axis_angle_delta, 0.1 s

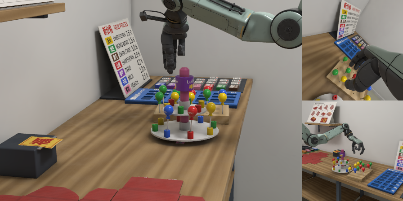R 727 -224 1042, 0 -3 -100, 26 -97 3, 47, tips 19 23 149, 31 89 150, 8 90 150, -13 49 79. Base. Camera 317 1330 1324, 28 -93 -24, -96 -29 -2

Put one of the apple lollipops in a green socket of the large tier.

position: 2.9 -0.6 -1.9; rotation: 1.00 -0.09 0.00 1.1; gripper: 4.8; thumb: 0.0 -0.1 0.0; middle: 0.0 0.0 0.0; ring: 0.0 -0.1 -0.1
